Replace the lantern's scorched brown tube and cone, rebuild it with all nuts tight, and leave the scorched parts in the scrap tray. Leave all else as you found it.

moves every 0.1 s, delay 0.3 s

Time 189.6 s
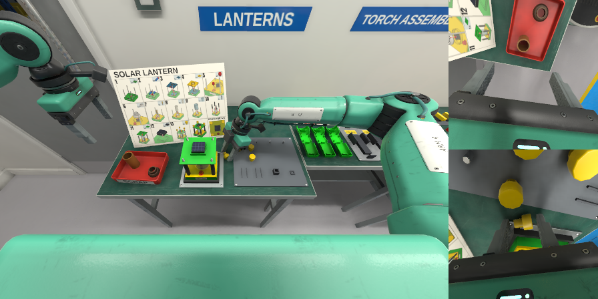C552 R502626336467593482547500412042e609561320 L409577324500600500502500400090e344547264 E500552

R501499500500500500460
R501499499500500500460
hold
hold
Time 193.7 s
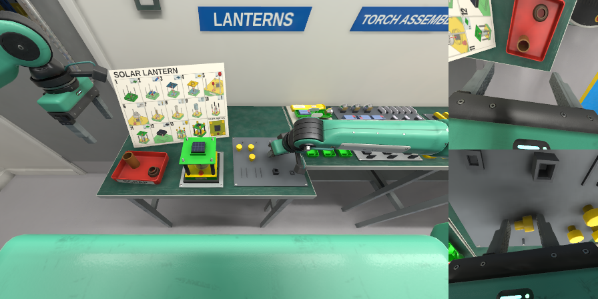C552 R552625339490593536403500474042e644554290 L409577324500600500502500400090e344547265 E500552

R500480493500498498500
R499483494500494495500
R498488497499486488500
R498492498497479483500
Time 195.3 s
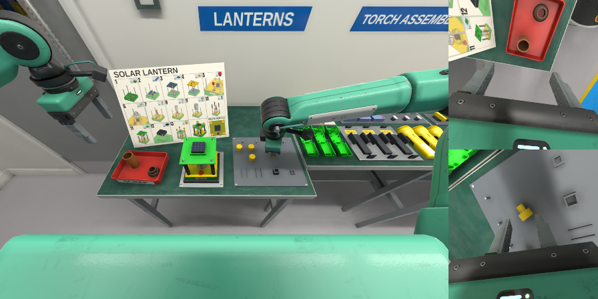C552 R549614336531593520483527405038e620535312 L409577324500600500502500400090e344547265 E500552

R499499499490486492500
hold
R501500499
R501500499501500500500
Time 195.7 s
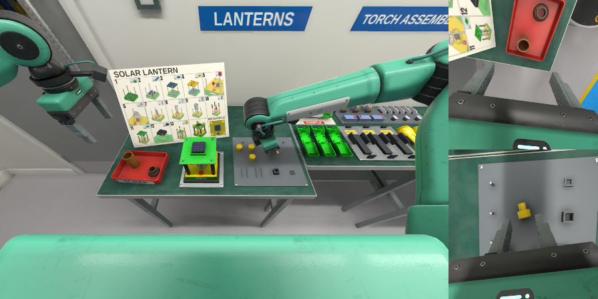C552 R547614337547587514522504402038e608532318 L409577324500600500502500400090e344547264 E500552

hold
R501501499
R504508500500500500500
R507515501
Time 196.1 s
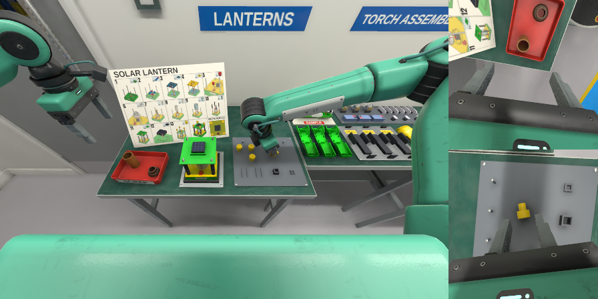C552 R547614337548587513526500403038e606532319 L409577324500600500502500400090e344547265 E500552

R508518501
R508516501
R508514501
R507511501
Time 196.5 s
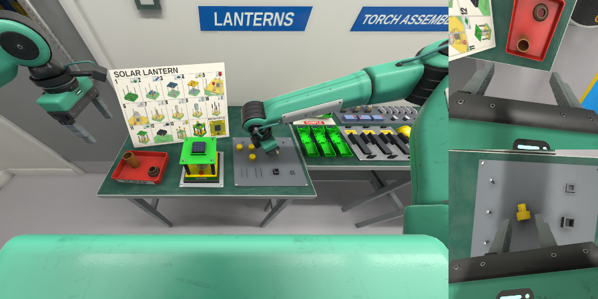C552 R548618337549586513526500403038e607534319 L409577324500600500502500400090e344547265 E500552

R504506500
hold
hold
R501499499500500500462
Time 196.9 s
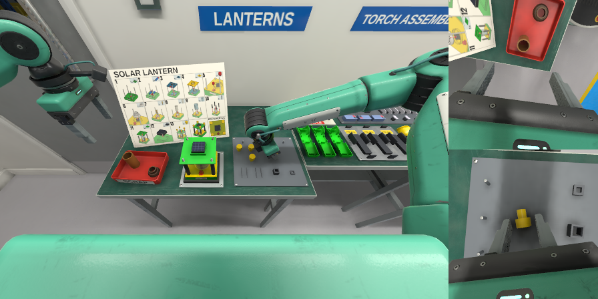C552 R552624338548586513526500403038e608538319 L409577324500600500502500400090e344547264 E500552

hold
hold
hold
hold
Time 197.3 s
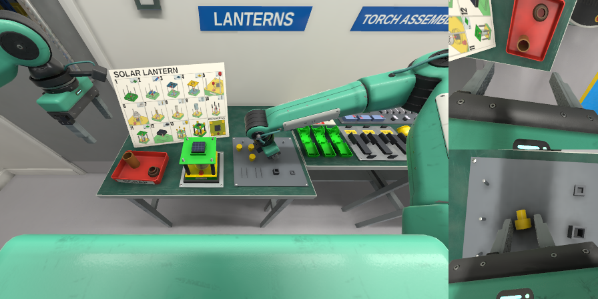C552 R552625338549586513526500403023e609538319 L409577324500600500502500400090e344547265 E500552

hold
R501491499
R500484499500500501500
R498484499498500510500
R496488499497501519500e533499480
R497490498496501524500
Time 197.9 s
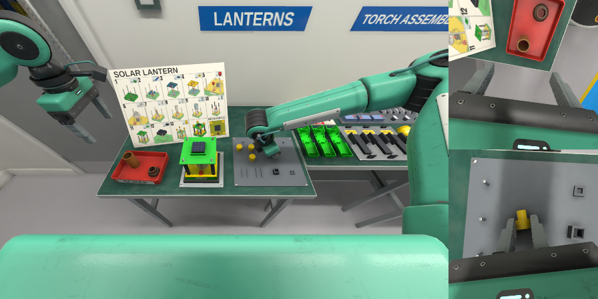C552 R552622338548587513526500403023e609536318 L409577324500600500502500400090e344547264 E500552

R496490498495501526500
R497490498494501527500
R499492499494501527500
R502494500495501527500
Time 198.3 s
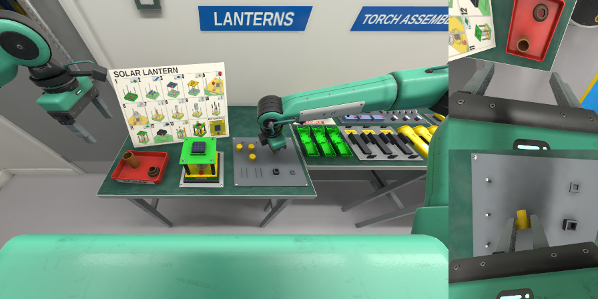C552 R550618338528596509525502403023e621536311 L409577324500600500502500400090e344547265 E500552

R504496500495502527500
R505497500494502527500e530520465
R505498500494501527500e523519469
R503501500494501527500
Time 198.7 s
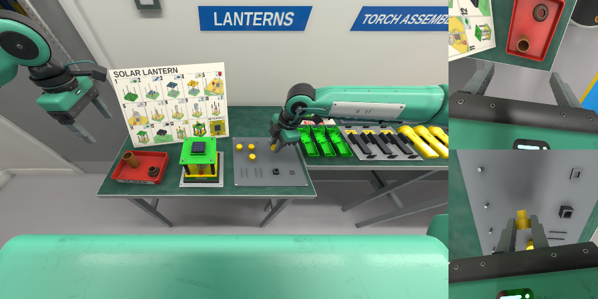C552 R549615338489599500523503403023e638544297 L409577324500600500502500400090e344547265 E500552

R501503499494501526500
R499505499494501526500
R497506499494501526500
R496506498494501527500
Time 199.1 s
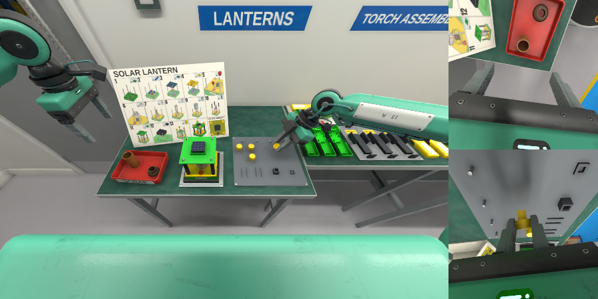C552 R551614338451587492520502402023e649552283 L409577324500600500502500400090e344547265 E500552

R496505498495500525500
R498508499497500516500
R499510499
R499510498
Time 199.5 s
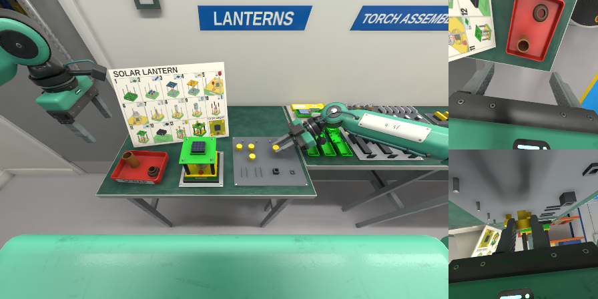C552 R550616338422561486518501402023e652563276 L409576324500600500502500400090e344547265 E500552

R500508499
hold
R500501499500500500515
hold
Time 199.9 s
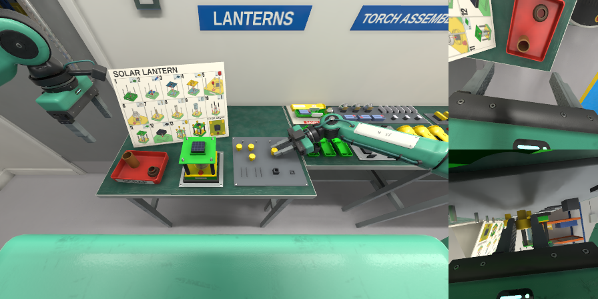C552 R549620338414549485517500402023e652568275 L409577324500600500502500400090e344547265 E500552

hold
hold
R501498500
R508492501e501494499
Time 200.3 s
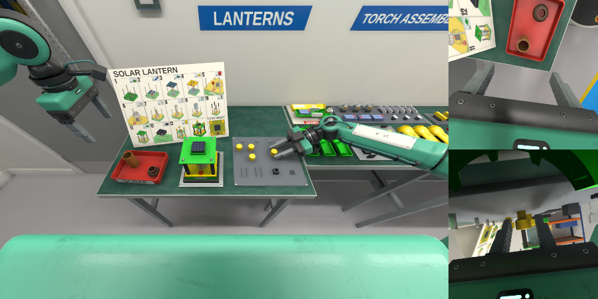C552 R549622338414549485517500402038e652569276 L409577324500600500502500400090e344547265 E500552

R513485501
R509476500
R500472499500500499500
R493477498500500498500
R490487498501500495500
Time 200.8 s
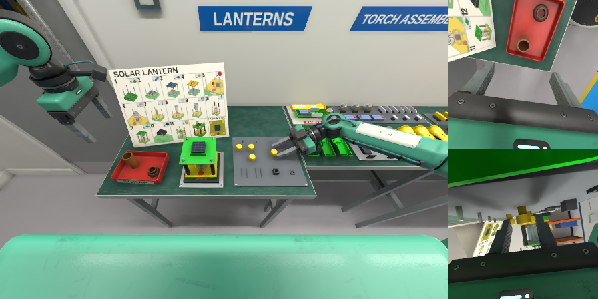C552 R552619338414549485517500402038e653567274 L409577324500600500502500400090e344547265 E500552

R492497498502500486500
R496502498504500477500
R498504498505500473500e492478518
R499505499505500473500e488476522 Le500500501
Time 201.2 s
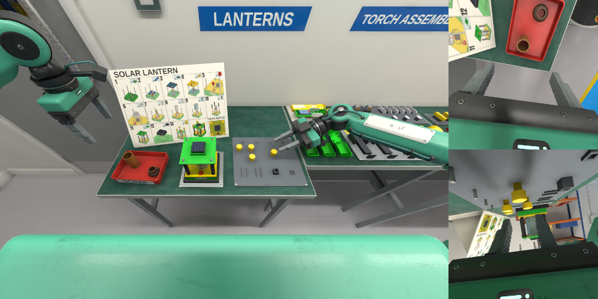C552 R550611338417555486517500402038e653562275 L409577324500600500502500400090e344547265 E500552

R500505500505500473500
R501506499504500473500
R501505499504500473500
R502504499505500473500
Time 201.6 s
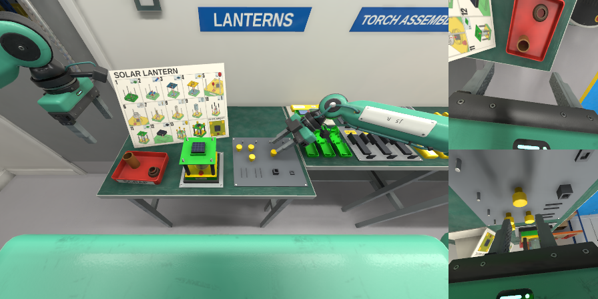C552 R549613338444582490517500401038e648553284 L409577324500600500502500400090e344547265 E500552

R502504500505500472500e470476534
R502503500504500474500e468477533
R501501500503500484500
hold
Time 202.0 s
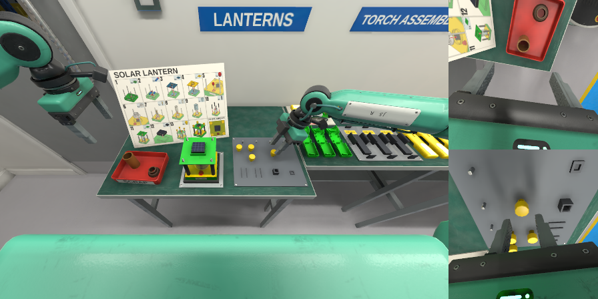C552 R550615338476597495517500401038e642547292 L409577324500600500502500400090e344547265 E500552

hold
hold
R503506498500499500500
R504514499
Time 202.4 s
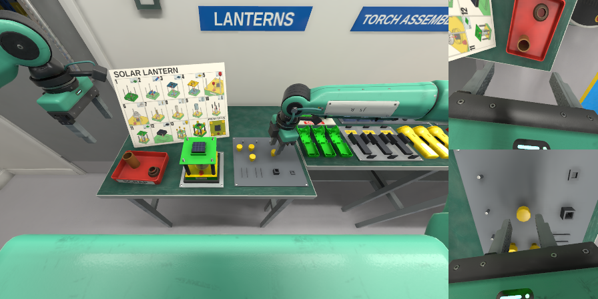C552 R550616338500600500517500401038e634541301 L409577324500600500502500400090e344547265 E500552

R503517499
R502516499
R501509499
hold
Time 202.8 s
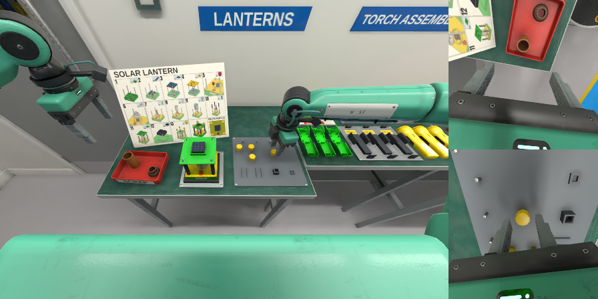C552 R551620338500600500518500402038e634543301 L409577324500600500502500400090e344547265 E500552

R500499499
R500499499500500500462
hold
hold
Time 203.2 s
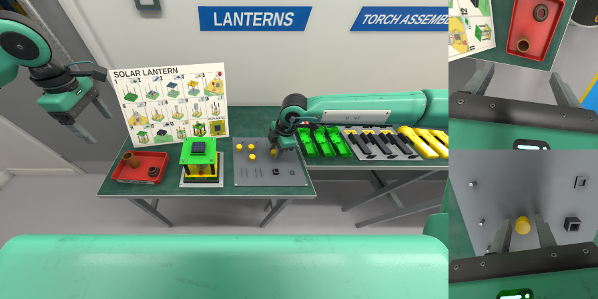C552 R551623338500600500518500402038e634544301 L409577324500600500502500400090e344547265 E500552

hold
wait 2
R500489499
R500477499500498500500
R501463499500489500500e501482495
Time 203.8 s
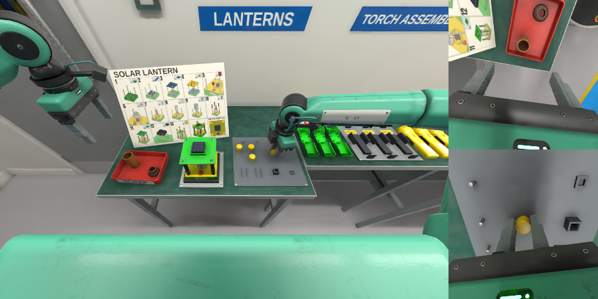C552 R551623338500600500518500402023e634544302 L409577324500600500502500400090e344547265 E500552

R501453499500478500500
R500446499500469500500
R499445499500463500500
R493447497500460500500
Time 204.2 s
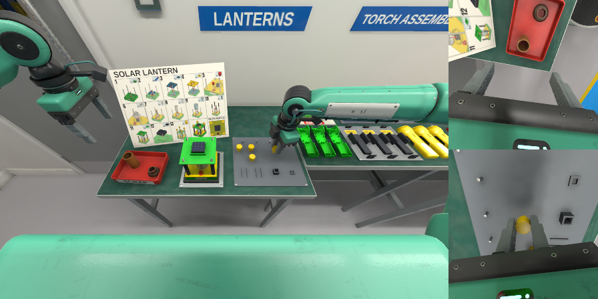C552 R551612338500600500528500404023e635538299 L409577324500600500502500400090e344547265 E500552

R483452494500460500500e486480507
R468467489500460500500e477481516
R456482485500460500500
R449493483500460500500
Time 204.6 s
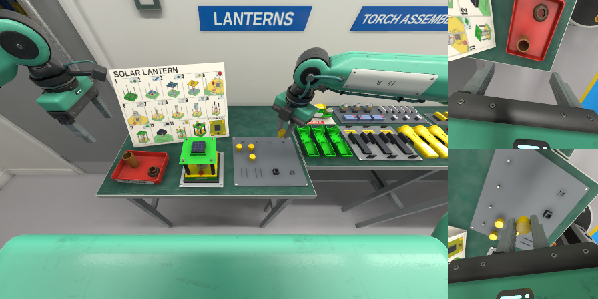C552 R549589337500600500574500433023e633530299 L409577324500600500502500400090e344547265 E500552

R447498483500460500500
R447500482500460500500e456498530
R448500482500460501500e454499527
R448499482500460501500e452501525
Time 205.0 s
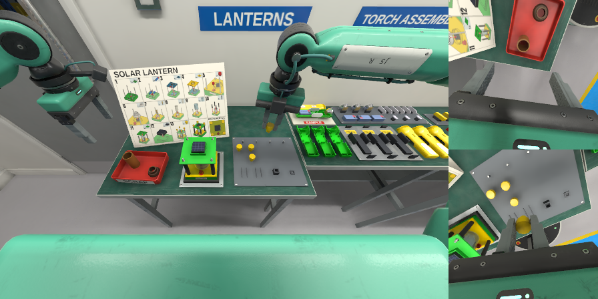C552 R530582331501600500599499485023e618526310 L409577324500600500502500400090e344547265 E500552

R448500482500460501500e450503523
R448499482500460501500e448503520
R448499482500460500500e447505518
R448499482500460500500e445506515
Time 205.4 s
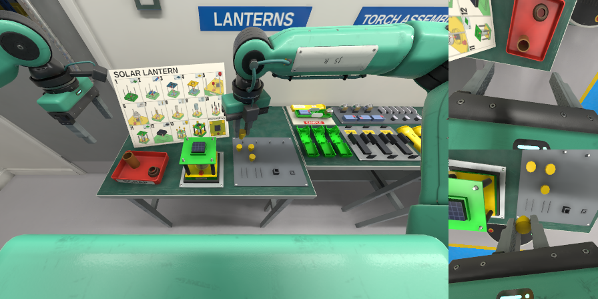C552 R511582325501600500593499537023e603526318 L409577324500600500502500400090e344547265 E500552

R449499482500460501500e446506511
R453500484500463501500
R459500486500468501500
R472504490500478501500
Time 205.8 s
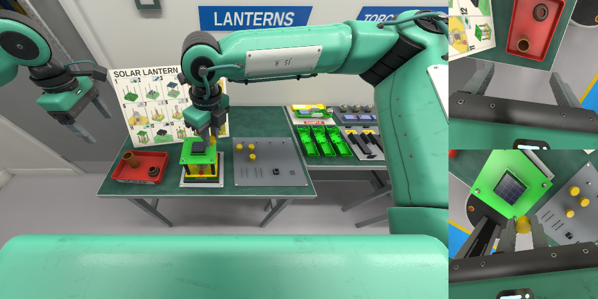C552 R488582317501600500556500583023e580527326 L409577324500600500502500400090e344547265 E500552

R485507493501488501500
R495505497501495501500
hold
R501499499
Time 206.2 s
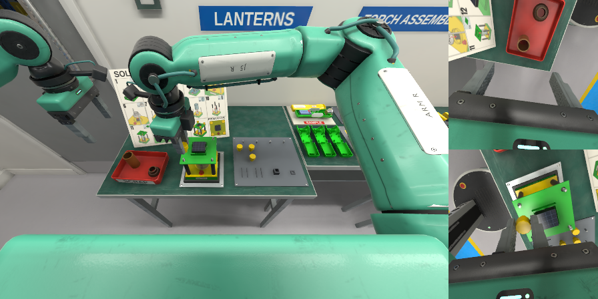C552 R471583312501600500514500599023e562530328 L410577324500600500502500400090e345547265 E500552

hold
R501500499
R501503499
R502506499
R502509498
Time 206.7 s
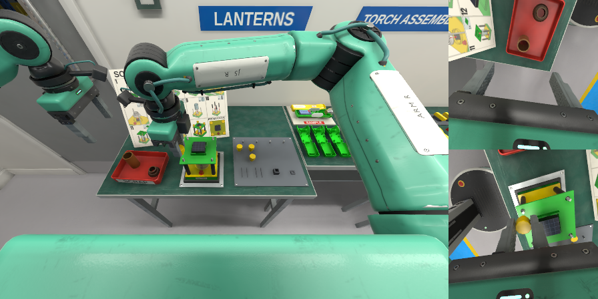C552 R469585311500600500509500600023e560530328 L410577324500600500502500400090e345547265 E500552

R501511499
R500511499
R501509499
R501508499
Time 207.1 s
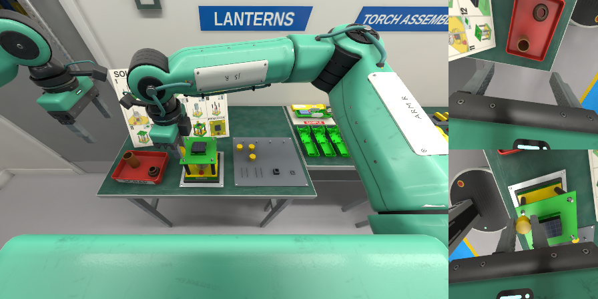C552 R469587311500600500509500600023e560532329 L410577324500600500502500400090e345547265 E500552

R501507499
R501504499
R501500499500504500500
R502500499500525500500e500494499
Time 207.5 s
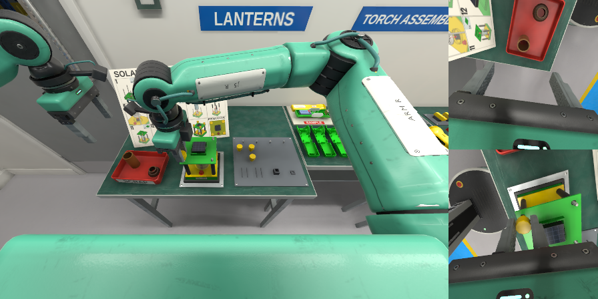C552 R469592311500600500509500600023e560534329 L410577324500600500502500400090e345547265 E500552

R502500499499548500500
R501500499499559500500
R501500498499561500500e499486496
R501500498499562501500
